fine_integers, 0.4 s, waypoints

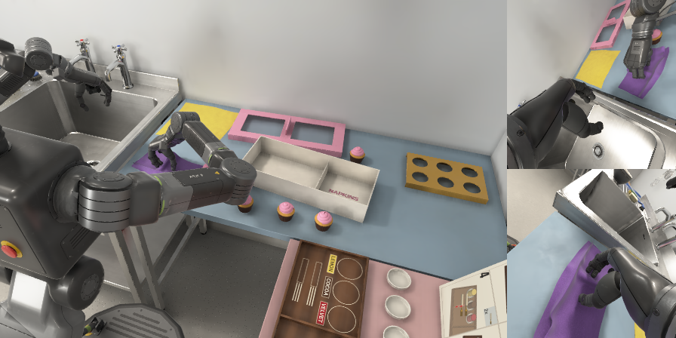R 460 -38 15, 0 0 -100, 7 100 0, 43, tips 15 8 124, 24 67 125, 7 64 125, -10 40 66, -22 39 60. L 465 181 206, 0 0 -100, -82 57 0, 50, tips 15 -14 124, 23 -79 126, 7 -79 125, -10 -40 66, -22 -39 59. Base. Camera -360 -645 857, 71 24 -66, 33 -94 1
45952,-3775,1453,1035,31352,43,4251,1538,774,12419,2377,6696,12481,654,6354,12478,-994,4029,6594,-2151,3921,5967,46454,18100,20605,-14540,27839,-18,5022,1517,-1408,12435,2344,-7913,12564,654,-7947,12529,-1009,-4009,6598,-2168,-3933,5936,0,0,0

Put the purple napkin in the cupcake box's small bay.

45753,-4140,344,1006,31413,-66,3627,1529,953,12447,2374,6284,12471,655,5716,12567,-1010,3963,6442,-2099,3939,5884,46439,18050,20618,-14545,27848,1,4986,1525,-1451,12435,2340,-7885,12561,651,-7911,12525,-1035,-4015,6559,-2145,-3936,5941,-47,29,-5
